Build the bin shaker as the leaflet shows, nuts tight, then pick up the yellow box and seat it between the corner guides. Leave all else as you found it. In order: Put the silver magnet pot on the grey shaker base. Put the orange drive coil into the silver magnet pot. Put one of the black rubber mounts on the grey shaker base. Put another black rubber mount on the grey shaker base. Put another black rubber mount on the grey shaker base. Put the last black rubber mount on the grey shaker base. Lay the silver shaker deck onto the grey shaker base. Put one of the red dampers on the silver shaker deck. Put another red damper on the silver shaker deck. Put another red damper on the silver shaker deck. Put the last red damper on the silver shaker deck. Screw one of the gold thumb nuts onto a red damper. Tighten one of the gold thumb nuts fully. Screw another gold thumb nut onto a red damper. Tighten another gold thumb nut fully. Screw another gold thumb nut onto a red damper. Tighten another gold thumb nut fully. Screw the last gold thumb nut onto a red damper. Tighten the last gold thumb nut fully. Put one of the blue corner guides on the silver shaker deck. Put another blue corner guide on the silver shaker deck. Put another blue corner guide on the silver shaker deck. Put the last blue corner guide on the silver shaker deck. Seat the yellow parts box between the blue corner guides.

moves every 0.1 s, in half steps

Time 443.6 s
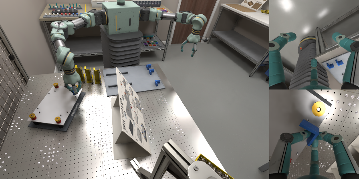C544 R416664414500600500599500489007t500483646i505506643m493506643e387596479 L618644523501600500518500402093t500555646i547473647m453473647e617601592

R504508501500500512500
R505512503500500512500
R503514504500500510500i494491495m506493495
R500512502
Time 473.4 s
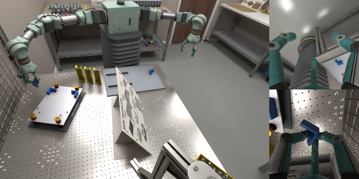C544 R346664432500600500410500545007t500484646i506507643m493507643e357595502 L618644523501600500518500402093t500555646i547473647m453473647e617601592

hold
R503496504
hold
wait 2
B499496505
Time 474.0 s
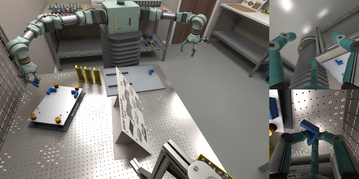C544 R346664432500600500410500545007t500484646i506507643m493507643e357595502 L618644523501600500518500402093t500555646i547473647m453473647e617601592

B497485516
B494471532
Ri493492495m507492495 B492458546
B491448556
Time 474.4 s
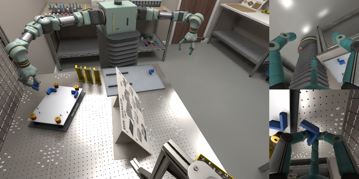C544 R350663421500600500407500537007t500484646i506507643m493507643e354596490 L614645533500600500526500403093t500555646i547473647m453473647e606601601

B491442562
B491440564
B491444561
B492452553
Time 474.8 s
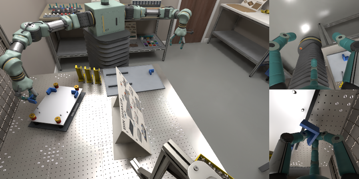C544 R358664394500600500402500520007t500484646i506507643m493507643e351595463 L597644551501600500543500410093t500555646i547473647m453473647e578601618

B493464540
B495477525
hold
hold
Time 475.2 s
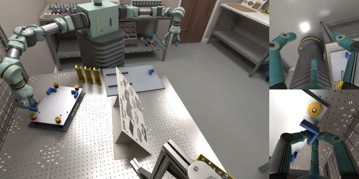C544 R364664382500600500401500512007t500484646i506507643m493507643e351595452 L589644559501600500550500413093t500555646i547473647m453473647e565601624

hold
hold
hold
hold
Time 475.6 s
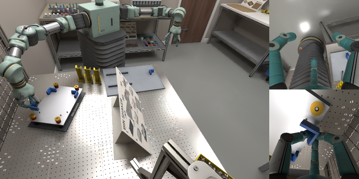C544 R365663383500600500401500512007t500484646i506507643m493507643e352595452 L591644560500600500550500413093t500555646i547473647m453473647e566601624

hold
hold
hold
hold
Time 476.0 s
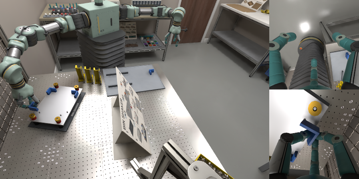C544 R364664383500600500401500512007t500484646i506507643m493507643e351595452 L590644559501600500550500413093t500555646i547473647m453473647e566601624

hold
hold
R501500504499500496500
R503502506498500492500
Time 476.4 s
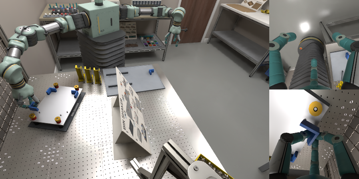C544 R364664383501600500401501512007t500484646i506507643m493507643e351595452 L590644559501600500550500413093t500555646i547473647m453473647e566601624

R505508507498500488500
R506512509497502486500
R503514507498502488500
R501512506
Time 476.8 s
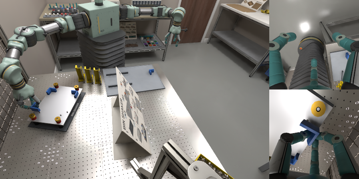C544 R365666384508600499401508513007t500484646i506507643m493507643e349597453 L590644560501600500550500413093t500555646i547473647m453473647e566601624

R501508504
R503506504
R500506502
R500506502
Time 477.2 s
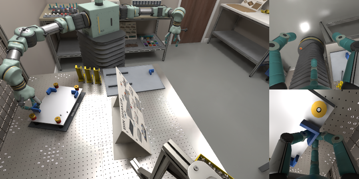C544 R366668384508600499401508513007t500484646i506507643m493507643e349598453 L590644560501600500550500413093t500555646i547473647m453473647e566601624

R500510502
R501514504
hold
R498504502
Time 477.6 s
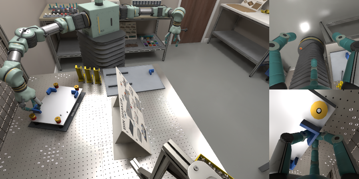C544 R366671384508600499401509513007t500484646i506507643m493507643e349599453 L590644559501600500550500413093t500555646i547473647m453473647e566601624

hold
hold
hold
Rt500506497i496496497m504496497
Rt500501500i499500500m501500500
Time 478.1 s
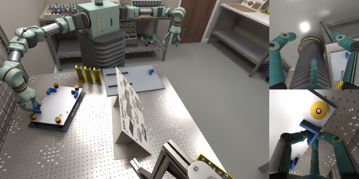C544 R366671384508600499401509513007t500484646i506507643m493507643e349599453 L590644560501600500550500413093t500555646i547473647m453473647e566601624

Rt500499500i501501500m499501500
Rt500498500i503501500m497501500
Rt500496500i504501500m496501500
Ri504502500m496502500
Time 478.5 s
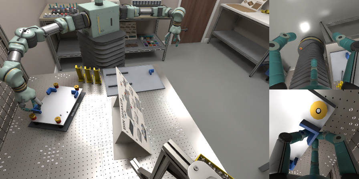C544 R366671384508600499401509513014t500480646i509508643m490508643e349599453 L590644560501600500550500413093t500555646i547473647m453473647e566601624

hold
Ri506502502m495502502
R501496504t500499500i507502503m494501503
Ri507501502m494501502
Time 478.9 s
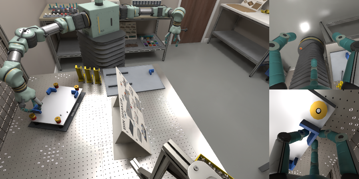C544 R366671384508600499401509513024t500478646i516511645m484510645e349599453 L590644560501600500550500413093t500555646i547473647m453473647e566601624

R498486509i504501501m496501501
R494466520500498500500m497501501
R497440539i501500501
R506416564500496500500i501500501
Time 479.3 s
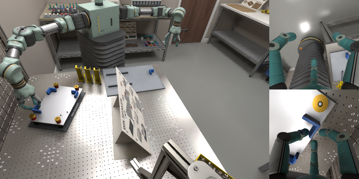C544 R365665387508600499401509512028t500478646i519511646m481511646e345598456 L590644559501600500550500413093t500555646i547473647m453473647e566601624

R525406585500496500500t500499500i502501500m498501500
R543410596500494502500
R563422602500494502500
R575434604500494502500
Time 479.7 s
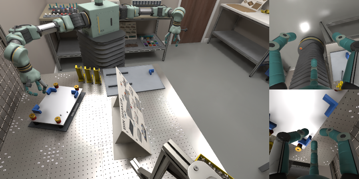C544 R373651402508600498401508508031t500477646i520512646m480512646e335601464 L590644560501600500550500413093t500555646i547473647m453473647e566601624

R585446604500494502500
R593454602502494502500
R597462601502492502500
R601468601502492502500
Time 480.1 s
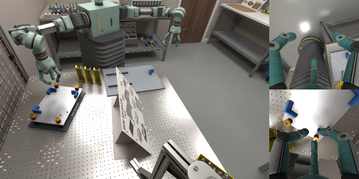C544 R386645416507600498400507505031t500477646i520512646m480512646e333601466 L590644560501600500550500413093t500555646i547473647m453473647e566601624

R605474600502492502500
R606480598502492502500
R608484595
R610486593502494500500e559450460
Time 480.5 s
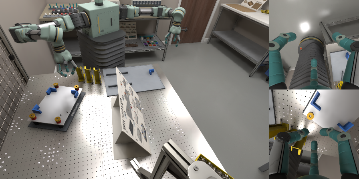C544 R407641434505600499400505501031t500477646i520512646m480512646e338597461 L590644560501600500550500413093t500555646i547473647m453473647e566601624

R611490591502494500500
R611490591502492500500
R613494588500492500500
R613498588502492500500
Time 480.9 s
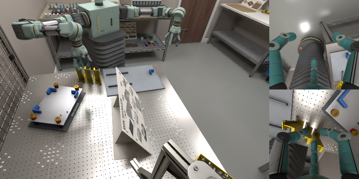C544 R426640448505600499400505497031t500477646i520512646m480512646e351588453 L590644560501600500550500413093t500555646i547473647m453473647e566601624

R614502586502494500500
R616504585502494500500
R618504583500492500500
R618506583500492500500
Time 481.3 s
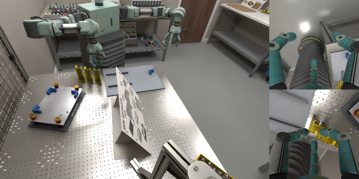C544 R445641461504600499400504493031t500477646i520512646m480512646e372581445 L590644560501600500550500413093t500555646i547473647m453473647e566601624

R618508581502492500500e655478480
R618510581502494500500e659482492
R619512577502494500500
R619516577500494500500
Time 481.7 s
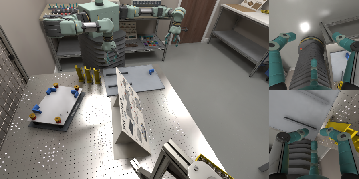C544 R463643472503600500401503489031t500477646i520512646m480512646e398577443 L590644560501600500550500413093t500555646i547473647m453473647e566601624

R618518575500492500500
R618520573500492500500
R620522571500492500500
R621524568500494500500
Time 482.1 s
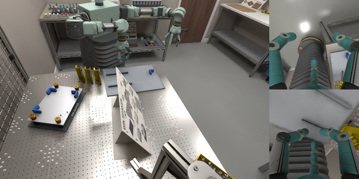C544 R486647485502600500401502484031t500477646i520512646m480512646e424578447 L590644560501600500550500413093t500555646i547473647m453473647e566601624

R620528564500494500500
R620530562500494500500
R621536558500492500500
R620540554500492498500
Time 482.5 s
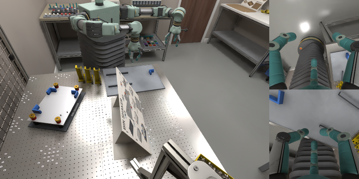C544 R505651494501600500402501481031t500477646i520512646m480512646e446582456 L590644560501600500550500413093t500555646i547473647m453473647e566601624

R621544548500492498500
R620550542500494498500
R618560528500494500500
R613570515500494500500
